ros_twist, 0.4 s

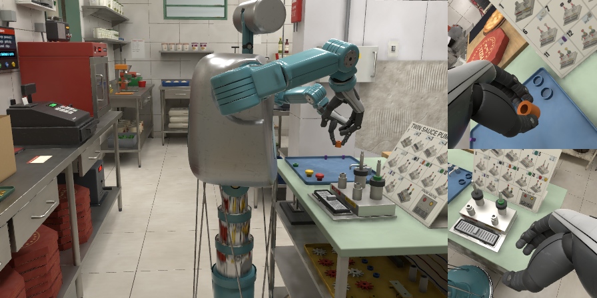R 258 -323 334, -35 43 -83, 94 13 -33, 40, tips 15 19 125, 21 74 125, 4 74 125. L 435 222 171, 0 0 -100, -100 -8 0, 18, tips 15 -31 124, 24 -63 126, 6 -65 125. Base. Camera -53 -1414 529, 1 97 -23, 100 -1 0

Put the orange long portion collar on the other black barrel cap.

right_twist: {linear: {x: 0.000, y: 0.000, z: 0.000}, angular: {x: 0.00, y: 0.00, z: 0.00}}
right_gripper: {position: 0.040}
right_thumb: {thumb_x: 0.000, thumb_y: 0.000, thumb_z: 0.000}
right_index: {index_x: 0.000, index_y: 0.000, index_z: 0.000}
right_middle: {middle_x: 0.000, middle_y: 0.000, middle_z: 0.000}
left_twist: {linear: {x: 0.038, y: -0.213, z: 0.072}, angular: {x: 0.00, y: -0.02, z: -0.11}}
left_gripper: {position: 0.003}
left_thumb: {thumb_x: 0.000, thumb_y: 0.000, thumb_z: 0.000}
left_index: {index_x: 0.000, index_y: 0.000, index_z: 0.000}
left_middle: {middle_x: 0.000, middle_y: 0.000, middle_z: 0.000}
cmd_vel: {linear: {x: 0.000, y: 0.000}, angular: {z: 0.000}}
